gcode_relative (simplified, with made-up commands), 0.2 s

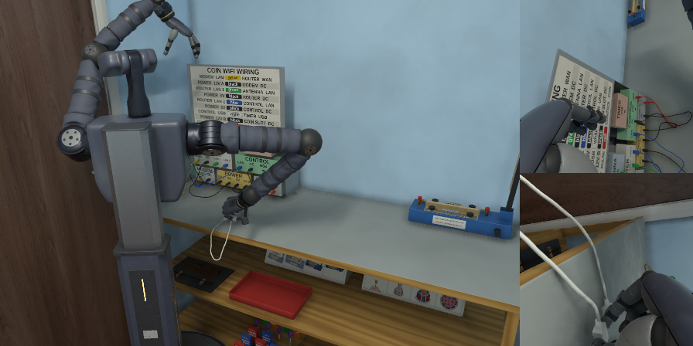R 308 -273 784, 61 -13 -78, 21 98 0, 2, tips 14 34 124, 16 60 125, 7 43 72, -10 40 64, -21 39 57. L 424 -94 1450, 15 16 -97, -13 98 15, 96, tips 15 12 123, 21 -106 124, 4 -106 125, -13 -107 122, -28 -104 102. Base. Camera -1350 -373 1599, 94 -1 -35, -2 -100 -3

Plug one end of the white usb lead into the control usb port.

T1 G91 G1 X12.3 Y-4.4 Z28.8 A0.0 B-0.3 C-1.3 S0.0
T1 M100 (thumb) -0.2 -6.8 3.4
T1 M100 (index) -1.2 7.2 3.6
T1 M100 (middle) 0.1 0.2 -2.6
T1 M100 (ring) 0.1 -0.2 -2.7
T1 M100 (little) 0.5 -0.1 -1.5
